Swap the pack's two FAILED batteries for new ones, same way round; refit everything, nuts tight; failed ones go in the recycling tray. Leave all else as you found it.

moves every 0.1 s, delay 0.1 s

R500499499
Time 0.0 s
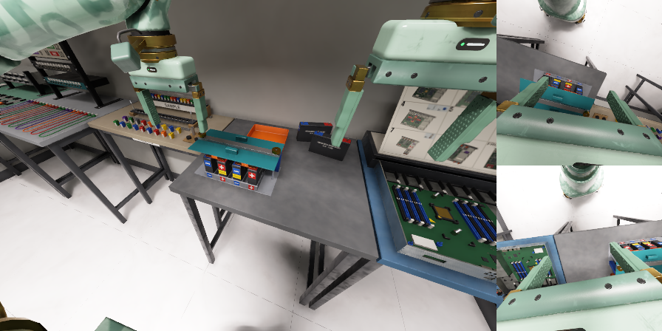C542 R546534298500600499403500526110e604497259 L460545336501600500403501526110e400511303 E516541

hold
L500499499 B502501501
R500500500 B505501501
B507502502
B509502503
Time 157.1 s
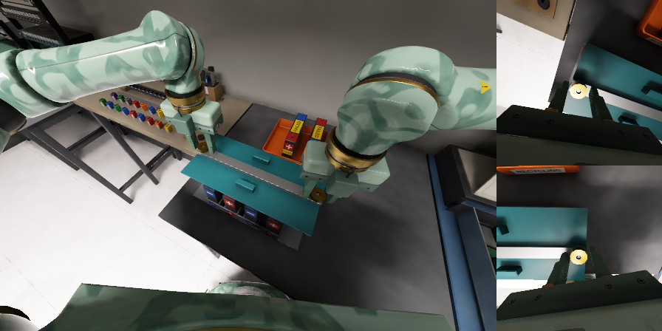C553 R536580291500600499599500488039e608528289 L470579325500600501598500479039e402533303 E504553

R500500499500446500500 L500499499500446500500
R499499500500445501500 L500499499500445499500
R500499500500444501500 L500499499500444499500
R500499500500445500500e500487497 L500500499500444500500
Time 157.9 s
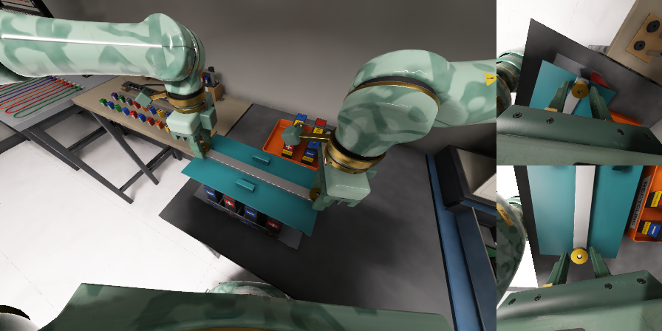C553 R536581291500600500507500600039e608520287 L470580325500600501514499599039e403518301 E504553

R500500500500445500500 L500500499500445500500
R500499499500445500500 L500500499500444500500
R500499499500445500500 L499499499500444499500
R500499500500445500500 L499499500500445499500
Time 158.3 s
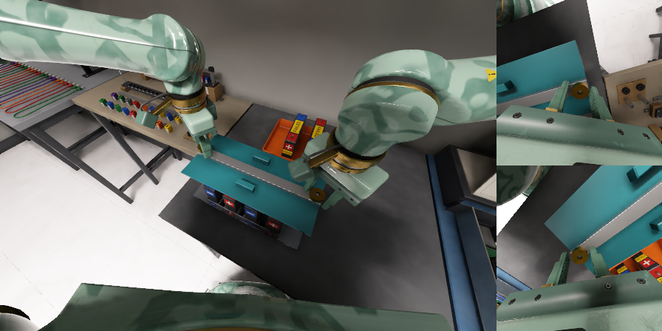C553 R536581291500600500432500574039e608517286 L470580325500600501436499577039e405510299 E504553

R500499500500446499500 L500499500500445500500
R500499500500446500500 L500499499500445500500
R500500499500446500500 L500500499500445500500
R500500499500453500461 L500500499500452500461e505491497
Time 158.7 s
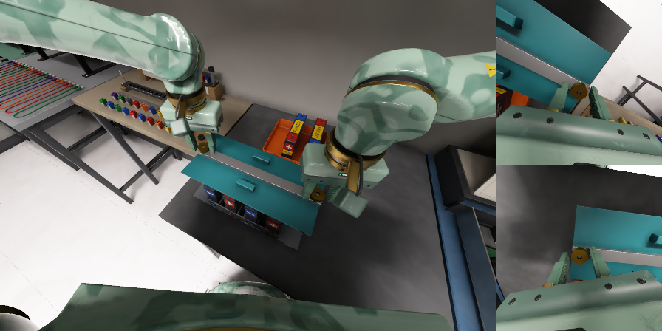C553 R536580291500600500400500501039e607514286 L470580325500600501400500505039e409501297 E504553

R500499500500490500500 L500499500500491500500
R500499500500531500500 L499499500500532500500
R500499500500552500500 L500499500500553500500
R500499500500557500500e499503501 L500499500500557500500
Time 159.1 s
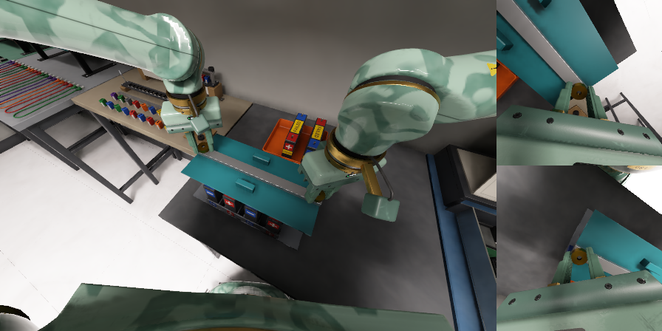C553 R536580291500600499401500483027e607513286 L470580325500600500401500488027e409502297 E504553

R501499500500557500500 L500499500500557500500
R501499500500556500500 L501499500500556500500
R501499500500556500500 L501499500500556500500
R501499500500556500500 L501498500500555500500
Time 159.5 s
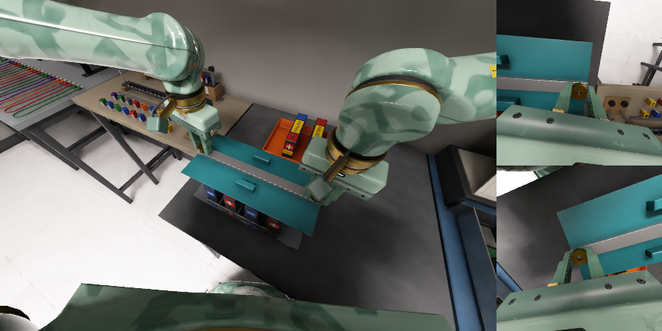C553 R536580291500600500421500561027e608515286 L470580325500600501425499566027e405510299 E504553

R501499500500556500500 L502498499500556500500
R502499500500557500500 L502498499500557500500
R502499499500556500500 L502498499500556501500
R502499499500556500500 L502498499500556501500
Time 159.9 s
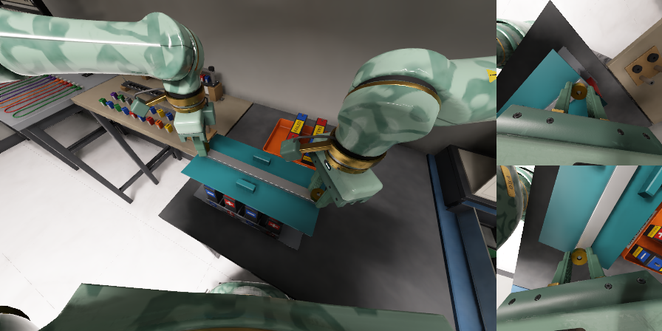C553 R536580291500600500489500599027e608519287 L470580325500600501498499600027e403519301 E504553

R502499499500557500500 L502498498500556500500
R502499499500557500500 L502498498500556500500
R502499498500555500500 L502498498500555500500
R502499498500556500500 L502498498500556500500
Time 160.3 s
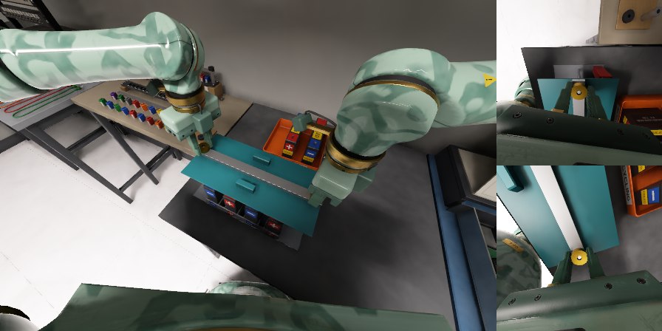C553 R536580291500600500565500576027e608522288 L470580325500600500572500570027e402526302 E504553

R502499498500557500500 L502498498500557500500
R501499498500556500500 L501497497500556501500
R501499498500556501500 L501497497501556501500
R501499498500556501500 L501497497501556500500
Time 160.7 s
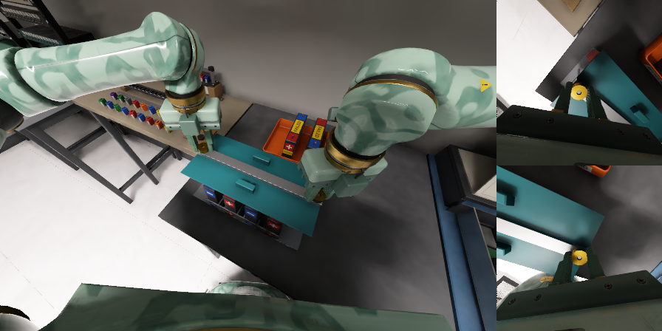C553 R536580291500600500600500505027e608527289 L470580325500600500600500494027e403534303 E504553

R501499498500556500500 L500497498500556501500
R501499498500556500500 L500497498500556501500
R500499498500556501500 L500497498501556501500
R500499498500555500500 L499497498501556501500
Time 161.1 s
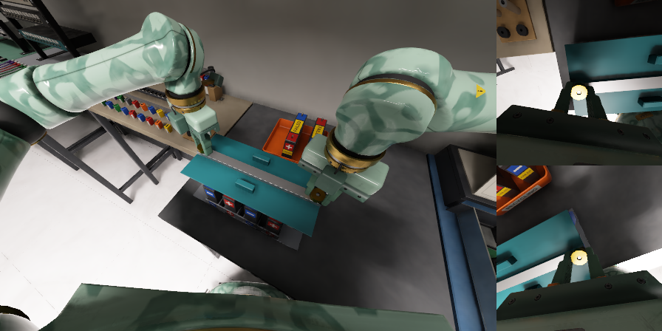C553 R536580291500600500571499430027e608532289 L470580325500600500563500422027e404542303 E504553

R500499498500555500500 L499497499501556501500
R500499499500554500500 L499497499501555501500
R500499499500555500500 L499497499501556501500
R500499499501552500500e498510501 L499497500501553501500
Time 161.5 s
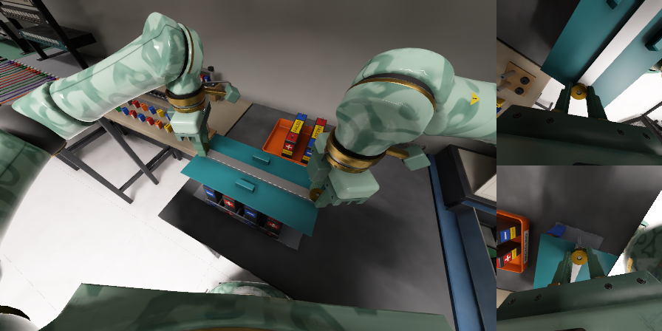C553 R536580291500600499499499400027e607538290 L470580325500600500486500401027e406549304 E504553

R500499499501533500500 L499497500501533500500
L499497501502512500500
hold
R500499500500500500500
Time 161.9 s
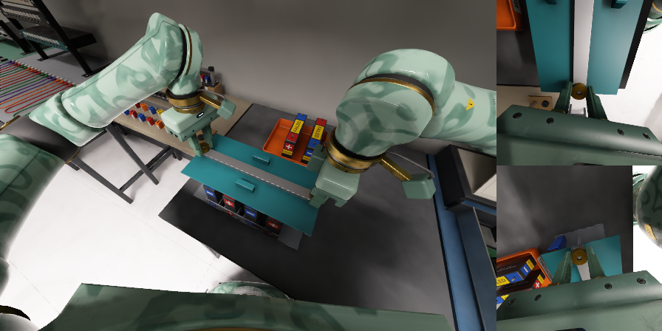C553 R536581291500600499451500413027e607541291 L470580325500600499439499421027e408554304 E504553

hold
hold
R500499500501477500512 L499497501501477500512
R500499500501454500500 L499497501501454500500
R500499500500446500500 L500498499501444500500
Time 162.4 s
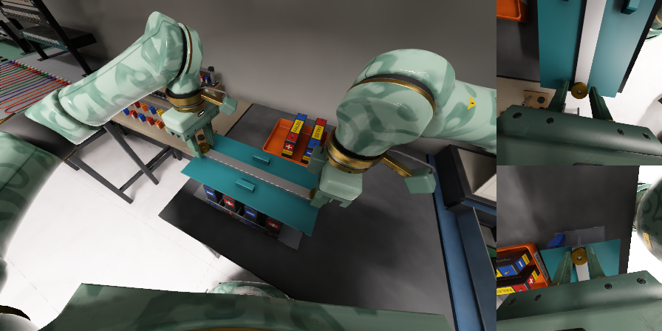C553 R536581291500600500472500404038e607540291 L470580325500600500458500409039e407552304 E504553

R500499499500445500500 L500500499500444500500
R500499499500446500500 L500500499500445499500
R500499499500446500500 L500499499500445499500
R499500500500445500500 L500499499500444500500
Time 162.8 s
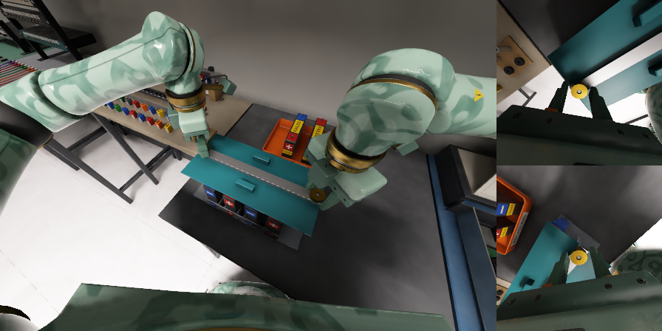C553 R536581291500600499550499413039e608534290 L470580325500600500539500408039e404543304 E504553

R500500500501445500500 L500499499500445500500e497484499
R500499500501445500500 L500499500500444499500
R500499499500445500500 L500500499500444499500
R500499499500445500500 L500499499500444500500
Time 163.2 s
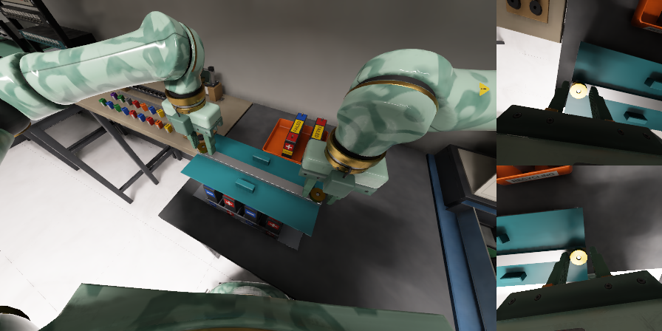C553 R536581291500600500597500476039e608529289 L470580325500600500594500466039e403535303 E504553

R500499499500445500500 L500499499500444500500
R500499499500445500500 L500499500500445500500
R500500500500445500500 L499500499500444499500
R500499500500445500500 L500499499500444499500
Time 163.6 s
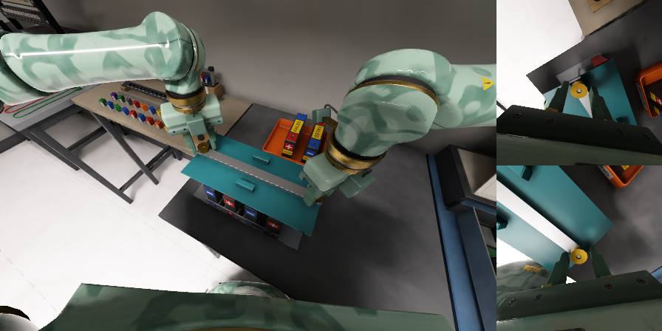C553 R536580291500600500583500555039e608524288 L470580325500600500588500547039e402527302 E504553

R500499499500445500500 L500499499500445500500
R500499499500445500500 L500499499500445500500
R500499500500445500500 L500500499500444500500
R499500500500445500500 L500500499500444499500
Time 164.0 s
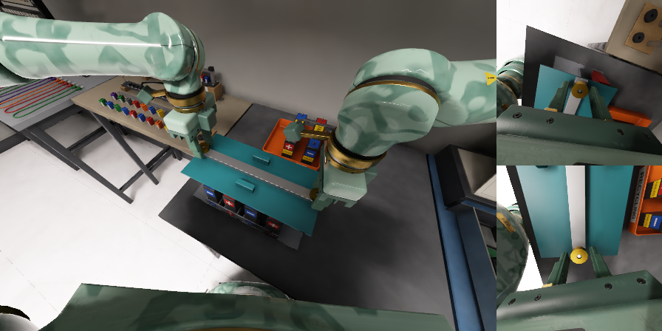C553 R536580291500600500517500599039e608520287 L470580325500600501525499597039e403519301 E504553

R500500499500445500500 L500499500500445499500
R500499499500446500500 L500499499500445500500
R500499500500446500500 L500499499500445500500
R500500500500445500500e498489497 L500499499500444500500
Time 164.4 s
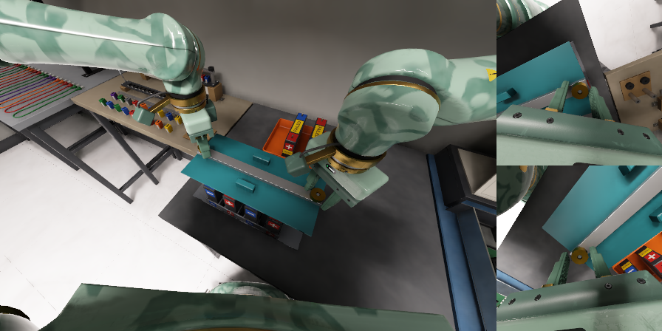C553 R536580291500600500440500580039e608517287 L470580325500600501446499584039e405512299 E504553

R500499499500446500500 L499500500500445500500
R500499499500445500500 L499500500500444500500
R500499499500444500500 L500499499500444499500
R500500500500445500500 L500499499500445499500
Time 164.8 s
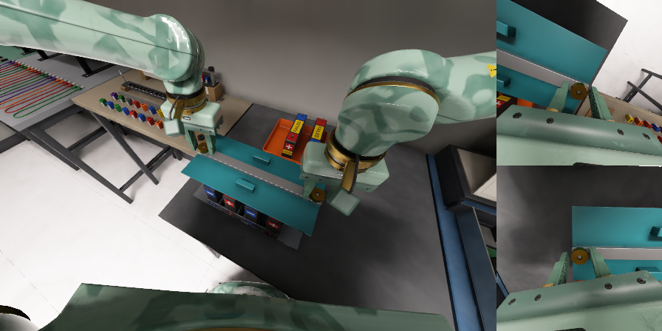C553 R536581291500600500401500511039e607513286 L470580325500600500401499516039e408504297 E504553

R500500500500453500461 L500499499500452500461e505491497
R500499499500490500500 L500499499500490500500
R500499499500531500500 L499500499500532500500
R500499499500552500500 L500499499500552500500
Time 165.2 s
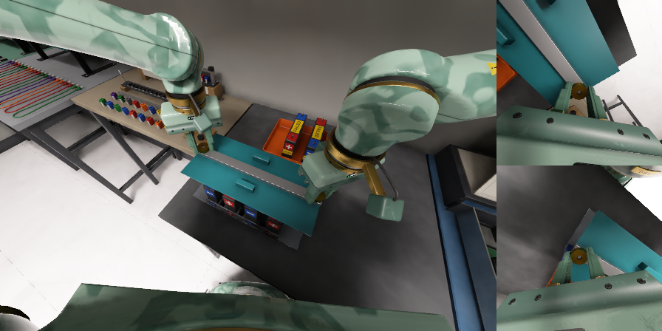C553 R536581291500600500403500474027e607512285 L470580325500600500402500479027e409500296 E504553

R501499499500556500500 L500499499500557500500
R501499499500555500500 L500499499500557500500
R501499499500554500500 L501499499500555500500
R501499499500554500500 L501499499500555500500
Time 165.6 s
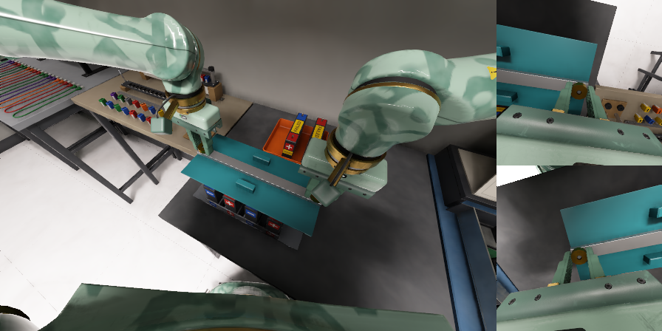C553 R536581291500600500415500552027e608515286 L470580325500600500418500558027e405509298 E504553

R501499499500555500500 L501499499500556500500
R501499499500554500500e500504501 L501499499500556500500
R501499499500555500500 L501499499501556500500
R501499499500555500500 L501498499501556500500
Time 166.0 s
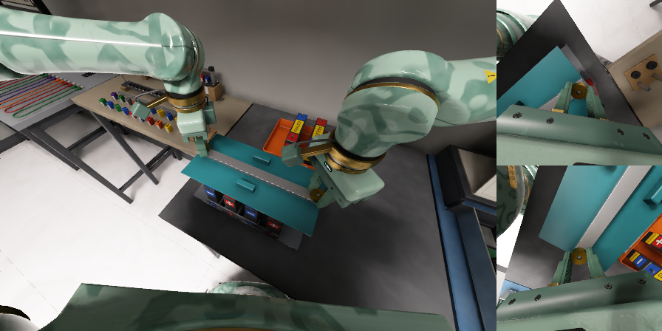C553 R536581291500600500479500598027e608518287 L470580325500600500488500599027e403517300 E504553

R501499499500555500500 L502498499501556500500
R501499499500555500500 L502498498501555500500
R501499499500555501500 L502498498501555500500
R501499499500555501500 L502498498501556500500
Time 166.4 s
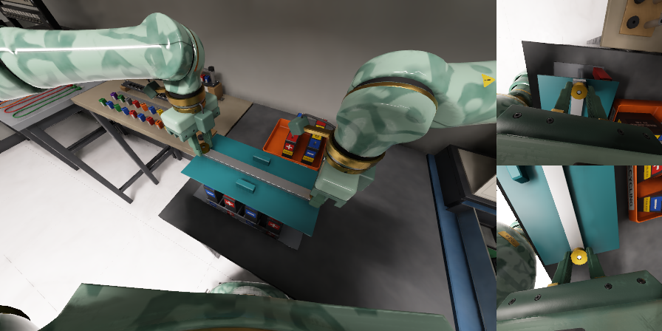C553 R536581291500600500565500576027e608522288 L470580325500600500572500569027e402527302 E504553

R501499499500554500500 L502498498501556500500
R501499499500554500500 L501498498501556500500
R501499499500555500500 L501498498500556500500
R501499499500555500500 L501498498500556500500
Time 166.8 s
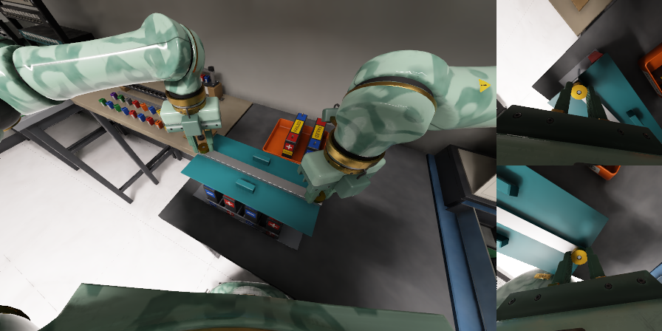C553 R536581291500600500599500517027e608525288 L470580325500600500600500505027e402532303 E504553

R501499499500556500500 L501498498501556500500
R501499499500555500500 L500498498501556500500
R501499499500556500500 L500497498500557501500
R501499499500556500500 L500497498500557501500e506520502
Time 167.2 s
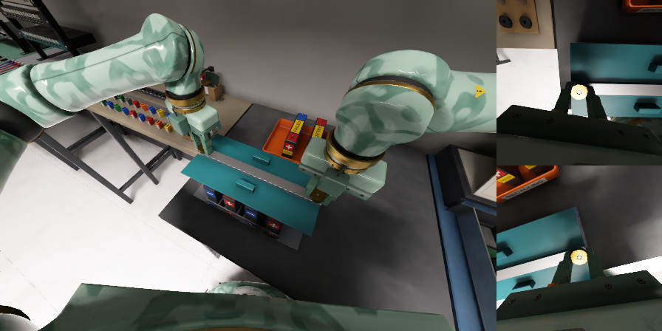C553 R536581291500600500581500441027e608530289 L470580325500600500572500430027e403540303 E504553

R501499499500553500500 L500497499501554501500
R501499499500535500500 L500497499501535500500
R500499499500515500500 L500497499501514500500
hold
